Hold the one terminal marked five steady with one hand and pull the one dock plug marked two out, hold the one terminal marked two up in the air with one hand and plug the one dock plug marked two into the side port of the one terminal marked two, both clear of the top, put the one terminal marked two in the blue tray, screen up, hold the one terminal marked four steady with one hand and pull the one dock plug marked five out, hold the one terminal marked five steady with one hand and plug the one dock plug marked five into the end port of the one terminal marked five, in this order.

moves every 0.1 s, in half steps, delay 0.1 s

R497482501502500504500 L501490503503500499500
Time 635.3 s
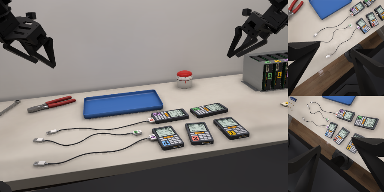C522 R551550436445581519548512587066 L439542420522586546580511440066

R496486502504500505500 L505490508506502499500
R493490507509500504500 L514490516506504499500
R487496516519500507500 L528498530508510498500
R483508527529500507500 L546514544507516497500
R473518538538498510500 L561528556506522494500
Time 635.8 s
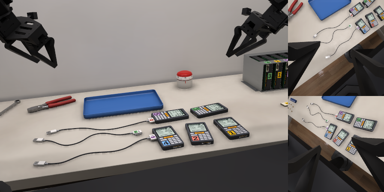C522 R551550437444580523548509587066 L441542421523586546579511439066

R466526545545494512500 L573542564504526493500
R461530549545488515500 L578548564503528495500
R459534552542482515500 L576550563503526495500
R458536554537476517500 L574548562503524495500
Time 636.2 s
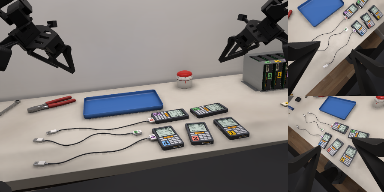C522 R547554444440570538548493588066 L450549429531584543570510430066

R452542557529466518500 L576550563503524495500
R446546558521458519500 L578554564503526495500
R451548554513456513500 L573554561503524495500
R456544550503458509500 L566550557503522495500
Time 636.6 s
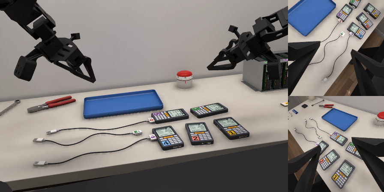C522 R540561452428557538535482592066 L461559438539584538560509420066

R462546544497460505500 L562548555503520495500
R465556547494456498500 L566552559503520495500
R467562548491454492500 L571560563503522495500
R469566552491454485500 L576566563503524495500
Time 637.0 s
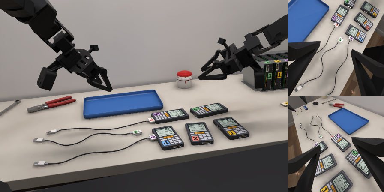C522 R533570459419555521515485598066 L471568445545583533550508414066

R471566555491454480500 L579570563502526494500
R475562558497456475500 L577572561502526494500
R478558560501460472500 L575572560502526494500
R480552556506466468500 L571566555500524496500
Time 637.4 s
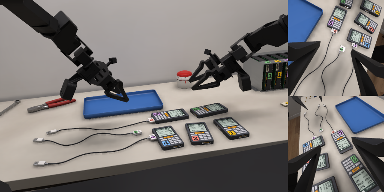C522 R528582466423563497489491599066 L481581454550582526538507408066

R482544550510472470500 L564556548500520496500
R485530538511478476500 L552540538502516497500
R487514527510486485500 L536522528
R491500518507492493500 L523506520
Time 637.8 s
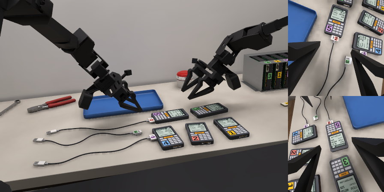C522 R526592473436576487472493596066 L490592461554582520527505404066

hold
hold
L508486510504502498500
hold
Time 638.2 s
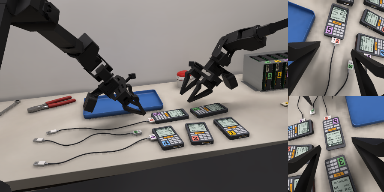C522 R525594474440579486468492594066 L492595462555582518525505403066

R492484502 L510486511505502496472
R490492501 L514492511505500496500
R488504500502500501500 L521500516
R484520495503500499500 L530512517
R481532493503500499500 L536520518
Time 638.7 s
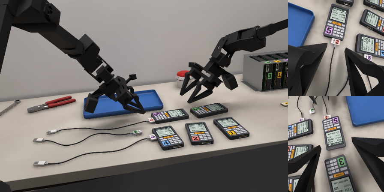C522 R525595474440579486468492594066 L493596463555581518524505403038

R479536491503500499500 L534526517
R480532494 L530526517
R481520497503498502500 L522518514
R483508501 L515510514
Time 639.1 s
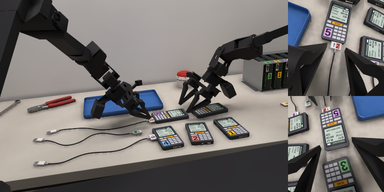C522 R524603472442580486468494594066 L497601464555581518525505403038

hold
R488488504
hold
L507484512
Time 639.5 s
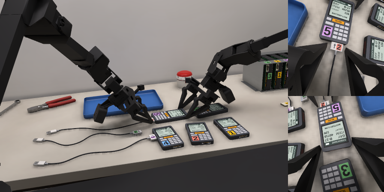C522 R524607472443581485467494594066 L498605464555581518525505403038

R491488503502500504460 L507484512506500499462
R502508497498500499460
R513522491496498495490 L507484512507500497500
R514524490496498495490
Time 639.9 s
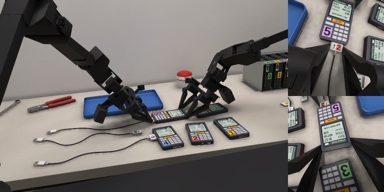C522 R523607472443581485467494594059 L499605464555581518525505403025

R514526490496498495490
hold
R513526491 L502482511
R518528497497498493500 L487474516506498499500
R523530501498498492500 L474468519507496500500
R526532505 L462462523
R527532506 L452458523509494501500
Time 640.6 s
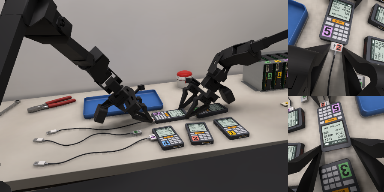C522 R524606472442580485467494594059 L499605464556581519524506403025

R526532505 L441458521
R523530501 L439454518507496500500
R515528495497500493500 L455446511
R511526490 L480434501508502495500
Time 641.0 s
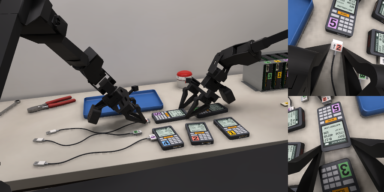C522 R524607472442580485466494594059 L492605465554582519526506404025

R509524489497498493500 L492426497510504495500
L497422498
L493422500510504495500
L488426504
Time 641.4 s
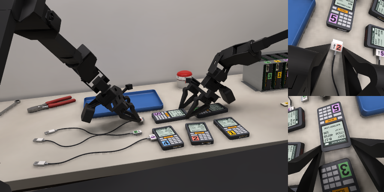C522 R524607472442580485466494594059 L489603463555582518525505403025

L490434508
hold
hold
L501450510
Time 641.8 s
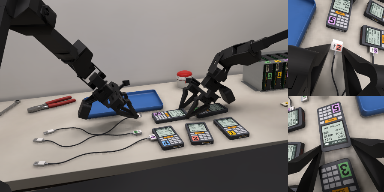C522 R524607472442580485466494594059 L488599462556581518524505403025

R507510493498498496510 L501448510511500498500
R496468502502500504500 L503442509513498499500
R488428511505500510500 L506430509517496499500
R490414512 L508416503521494501500
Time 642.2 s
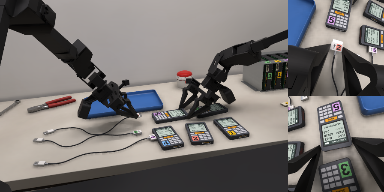C522 R524607472443580484466494594066 L488599462556581518524505403025

R491402513505502510500 L508400495523492505500
R490392508505508515500 L508390488526490507500
R488392500504514517500 L509384482530488510500
R489398488499524521500 L509382479532488509500
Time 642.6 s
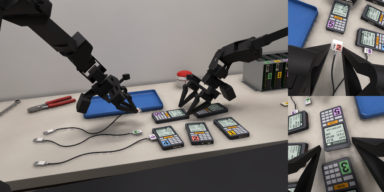C522 R524603472442580484467494594066 L488592460552582525527512405025

R488406478496532524500 L511382476534488510500
R487414468495538526500 L511384472536486511500
R488420464498542525500 L514388466536486514500
R487424461499544523500 L516394465537486512500
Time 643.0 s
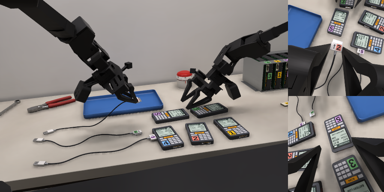C522 R525597468435575490482497598066 L489581456543582538533525409025

R487426461500548522500 L517402466537490509500
R488428459501548520500 L517416473532494506500
R490430460503550518500 L515430481525498502500
R491430459504550517500 L511444490
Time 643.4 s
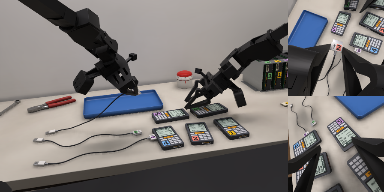C522 R525595462429570505507499600066 L491572450533579552538540416025

R491432459505550515500 L508454495514502497500
R494434458506550513500
R494436458505550510500
R493436460505552510500
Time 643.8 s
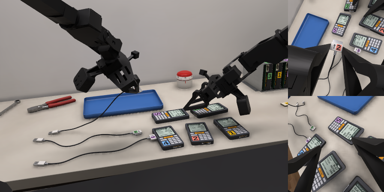C522 R525592455431568525533500594066 L492570449532577556537544418025

R494446458505552508500
R498472456502552501500
R497484457501552498500
R495486459498550499500
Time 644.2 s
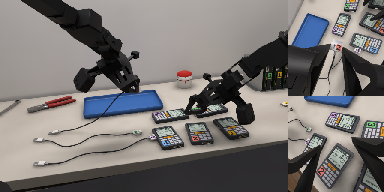C522 R526591449441568544558498581066 L492570449532577556537544418025

R494490461497550498500
R496492462495550497500
R497492465493552496500
R497492465491550496500
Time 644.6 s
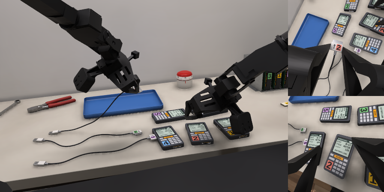C522 R526591443457570557578497562066 L492570449532577556537544418025

R498494466489550495500 L503460502
R498496466486548496500
R500498467484548495500
R500498467482544495500
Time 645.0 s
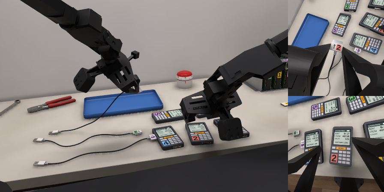C522 R527592438477575562592496539066 L492570449532577556537544418025

R501498469482540495500
R499496476483530496500
R496494481488522497500
hold
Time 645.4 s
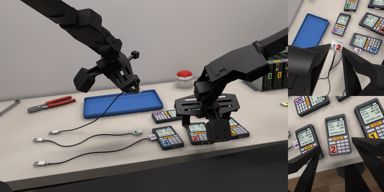C522 R529594433494581558598494518066 L492570449532577556537544418025

R493488493
hold
hold
R496500502
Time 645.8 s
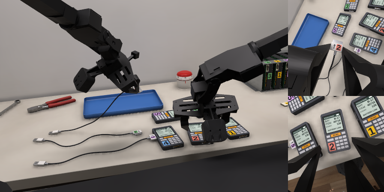C522 R529594432499583556599493513066 L492570449532577556537544418025

R500514507498500503500
R501530513
R504540517498500503500
R502536516
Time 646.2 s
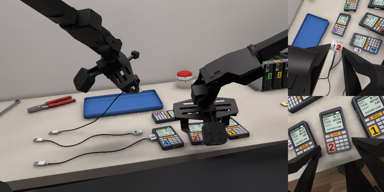C522 R529598433498584555599493513066 L492570449532577556537544418025

R500528512
hold
hold
hold
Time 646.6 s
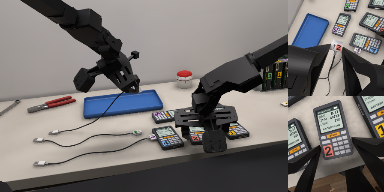C522 R530603434498584554599494514066 L492570449532577556537544418025

hold
R497490505503500502460
R496488507503500502460
R497488505503500502460
R495482504502500504500
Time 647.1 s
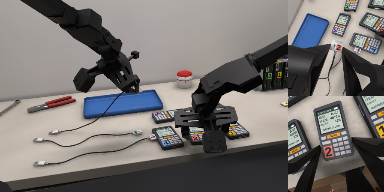C522 R530603434498584555599494514066 L492570449532577556537544418025

R486454503502500508460
R478420505503500514490
R474396507505500515490
R469376511505496518490
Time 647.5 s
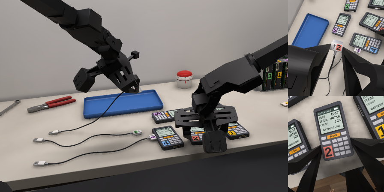C522 R530602434498583555599493514059 L492570449532577556537544418025

R456366520512490522500
R446368529517484525500 L505462503
R436376540525476528500 L508472505507502497500
R432380547531468529500 L513484509504502498500
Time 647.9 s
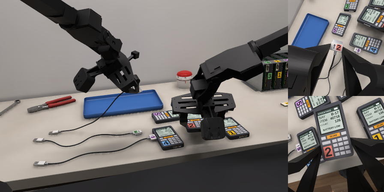C522 R526593436492581559598496519059 L492570449532577556537544418025

R426380552534466532500 L520486513
R426386552534464532500 L528488516503500499500
R429412552532466528500 L531492515
R435438546531466522500 L529490514
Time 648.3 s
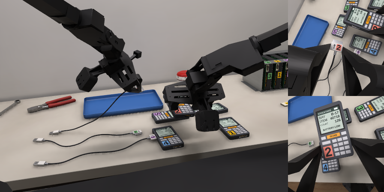C522 R516584443472569567593502536059 L494570449532577556537544418025

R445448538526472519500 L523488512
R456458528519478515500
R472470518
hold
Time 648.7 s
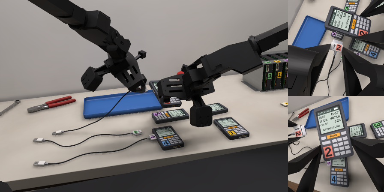C522 R508579448457558569587505550059 L496570450531577556537544418025

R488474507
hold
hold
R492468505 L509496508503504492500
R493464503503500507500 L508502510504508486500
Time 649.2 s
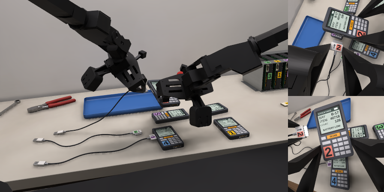C522 R508579449456557569586505551059 L496570450531577556536544418025

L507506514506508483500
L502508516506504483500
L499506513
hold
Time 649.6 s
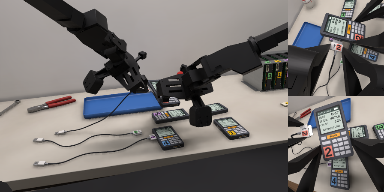C522 R508579449456557569586505551059 L498571452539573556534545417025

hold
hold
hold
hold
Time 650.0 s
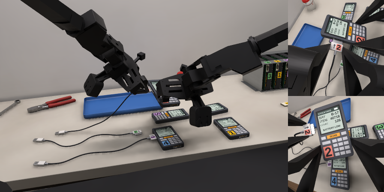C522 R508579449456557569586505551059 L498572452541572556536544418025

L504496505
L509494508
L511494509
hold
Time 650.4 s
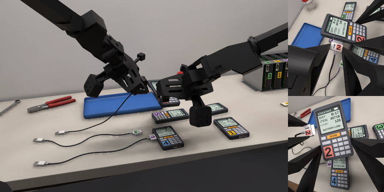C522 R508579449456557569586505551059 L497573452541572556537543418025

L511486509504500498500
hold
hold
L508484510
L510484511
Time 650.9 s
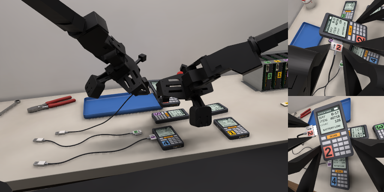C522 R508579449456557569586505551059 L498573453540573556537543417025

hold
L508486510
hold
hold
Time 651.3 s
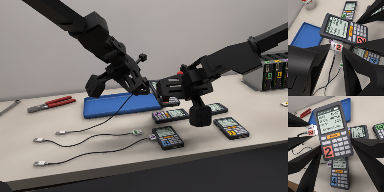C522 R508579449456557569586505551059 L498573453540572556537543418025

L510484511507500497500
R493464500503498507500 L514484511
R488460490505494508500 L521482511508502495500
R477454476506490506500 L529482507508504495500
R466446457507484507500 L538480503
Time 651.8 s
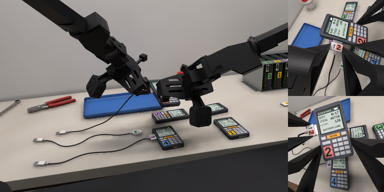C522 R508579449456557569586505551059 L499573454541572557537544418025

R455438440509478508500 L545478500506506494500
R451434433509474508500 L547476497
R452436434509476508500 L543474497
R468448461505486508500 L524466499506504494500
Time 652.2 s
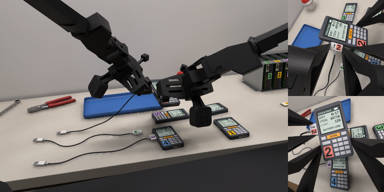C522 R508579449456557569586504551059 L500573454541571557537544418025

R486460489503496507500 L505458503508500495500
R497466505501500506500 L497458505
R503470514501504506500 L494458506508498495500
R501470510501502506500 L496458507
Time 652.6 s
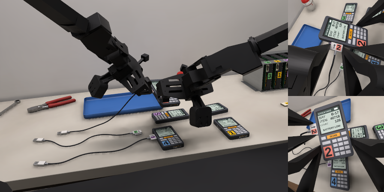C522 R508579449456557569586504551059 L500573454541571557537544418025

R495466504501500506500 L498456506
L500456504508500495500
hold
hold
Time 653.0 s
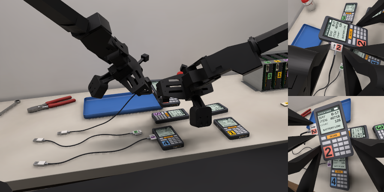C522 R508579449456557569586504551059 L500573454541572557537544418025

R495466504
L498456506508500495510
R493464503503500507500 L500456504508500495508
R493462503
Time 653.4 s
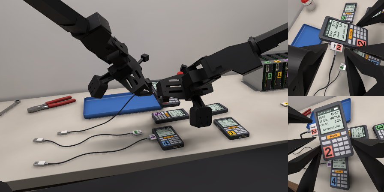C522 R508579449456557569586504551059 L500573454541572556537544418035

R492450505505498508500 L498450499
R492438502503496509500 L496442495507502497500
R488432500503492509500 L490430493506506499500
R486428496505486508500 L483428496503512502500
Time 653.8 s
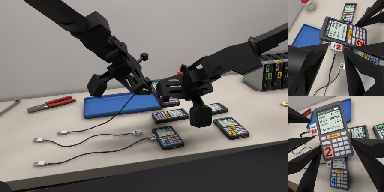C522 R508579449455557569585504552059 L500572453541572556536543417033

R481428493507478504500 L474448500495522508500
R476428489506472502500 L468470501489530514500
R474432488506468499500 L465478503486534515500
R474440485505466496500 L461486501485536516500
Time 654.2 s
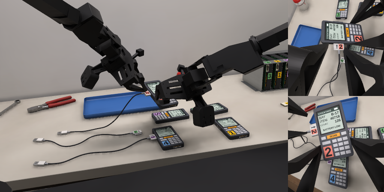C522 R506580447450558564579499562059 L495570451543578546522540411033

R472462484504464493500 L462494499482538517500
R469484485504464491500 L463498498482540517500
R469488485504464491500 L467500496482540517500
R468486487504464491500 L472500496483540515500
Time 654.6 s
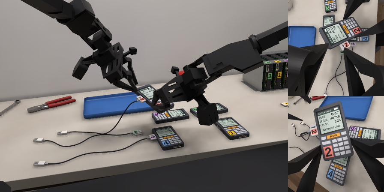C522 R503582444444562555564491576059 L490571450542586528499531405033

R470488488504464491500 L476502496484540514500
R469482489503466492500 L481502497482540512500
R469480492503468495500 L482502498484540511500
R471480493503472495500 L486500500486536510500
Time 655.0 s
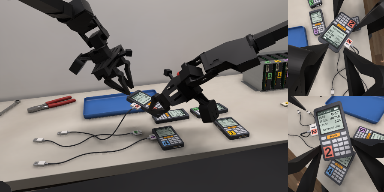C522 R500584441440567545547484587059 L486573448539592509475520405033

R474480495502478497500 L489498502490530508500
R479478496501484498500 L492496505494520506500
L496492507496512502500
L498490506500506500500
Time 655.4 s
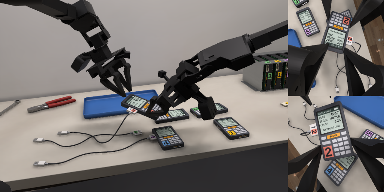C522 R497585440439570538534480592059 L484574447535593496460511409033

L500488507
hold
L502488508504500498533
R492466505 L503490509
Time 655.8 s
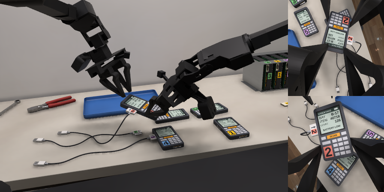C522 R497585439439570537534481592059 L484574447535593495459510410033

R493462503502498508500 L506492509506500499500
R493460503 L509502508504500500500
L511512505503500502500
L509524504503500502500
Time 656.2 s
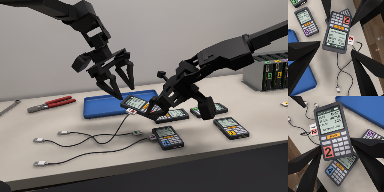C522 R497585439439570536533481592059 L484575447535594495459511410066

L507526504503502502500
L502526504
L500520504501500498500
hold
